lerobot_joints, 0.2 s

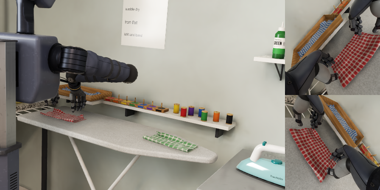R joints 77 23 -98 115 -141 77 -96, 462 9 945, -5 -1 -100, 96 26 -5, 32, tips 15 24 125, 21 70 126, 4 70 126, -13 70 122, -28 72 110. L joints 53 57 -67 117 50 -61 34, 498 190 945, -4 3 -100, -89 45 5, 32, tips 15 -23 124, 21 -70 125, 4 -70 125, -13 -71 122, -27 -73 109. Torso joints 760. Base. Camera -1115 -972 1403, 92 34 -19, 36 -93 7
{"right_j1.pos": 77.1, "right_j2.pos": 23.5, "right_j3.pos": -98.4, "right_j4.pos": 114.8, "right_j5.pos": -140.9, "right_j6.pos": 77.4, "right_j7.pos": -95.9, "right_grip.pos": 33, "right_thumb_x.pos": 14.8, "right_thumb_y.pos": 23.6, "right_thumb_z.pos": 124.9, "right_index_x.pos": 20.9, "right_index_y.pos": 69.9, "right_index_z.pos": 125.6, "right_middle_x.pos": 4.0, "right_middle_y.pos": 70.5, "right_middle_z.pos": 125.7, "right_ring_x.pos": -12.7, "right_ring_y.pos": 70.4, "right_ring_z.pos": 122.0, "right_little_x.pos": -27.8, "right_little_y.pos": 72.2, "right_little_z.pos": 109.5, "left_j1.pos": 53.1, "left_j2.pos": 57.2, "left_j3.pos": -67.5, "left_j4.pos": 117.2, "left_j5.pos": 50.1, "left_j6.pos": -61.1, "left_j7.pos": 34.1, "left_grip.pos": 33, "left_thumb_x.pos": 14.6, "left_thumb_y.pos": -23.2, "left_thumb_z.pos": 124.5, "left_index_x.pos": 21.1, "left_index_y.pos": -70.2, "left_index_z.pos": 125.5, "left_middle_x.pos": 3.8, "left_middle_y.pos": -70.0, "left_middle_z.pos": 125.3, "left_ring_x.pos": -12.7, "left_ring_y.pos": -71.0, "left_ring_z.pos": 121.7, "left_little_x.pos": -27.4, "left_little_y.pos": -73.1, "left_little_z.pos": 109.4, "t1.pos": 759.9, "forward.pos": 0.0, "left.pos": 0.0, "turn_left.pos": 0.0}

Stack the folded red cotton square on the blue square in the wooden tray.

{"right_j1.pos": 76.1, "right_j2.pos": 22.5, "right_j3.pos": -100.1, "right_j4.pos": 119.9, "right_j5.pos": -147.4, "right_j6.pos": 80.7, "right_j7.pos": -91.1, "right_grip.pos": 33, "right_thumb_x.pos": 15.0, "right_thumb_y.pos": 24.2, "right_thumb_z.pos": 124.9, "right_index_x.pos": 20.8, "right_index_y.pos": 69.4, "right_index_z.pos": 125.6, "right_middle_x.pos": 4.0, "right_middle_y.pos": 70.1, "right_middle_z.pos": 125.7, "right_ring_x.pos": -12.6, "right_ring_y.pos": 69.9, "right_ring_z.pos": 122.0, "right_little_x.pos": -27.7, "right_little_y.pos": 71.9, "right_little_z.pos": 109.5, "left_j1.pos": 49.2, "left_j2.pos": 61.1, "left_j3.pos": -66.8, "left_j4.pos": 123.8, "left_j5.pos": 44.2, "left_j6.pos": -58.1, "left_j7.pos": 38.9, "left_grip.pos": 33, "left_thumb_x.pos": 14.8, "left_thumb_y.pos": -23.4, "left_thumb_z.pos": 124.5, "left_index_x.pos": 21.1, "left_index_y.pos": -70.2, "left_index_z.pos": 125.5, "left_middle_x.pos": 3.8, "left_middle_y.pos": -69.5, "left_middle_z.pos": 125.2, "left_ring_x.pos": -12.7, "left_ring_y.pos": -70.7, "left_ring_z.pos": 121.7, "left_little_x.pos": -27.4, "left_little_y.pos": -73.2, "left_little_z.pos": 109.4, "t1.pos": 759.9, "forward.pos": 0.1, "left.pos": 0.0, "turn_left.pos": 0.0}
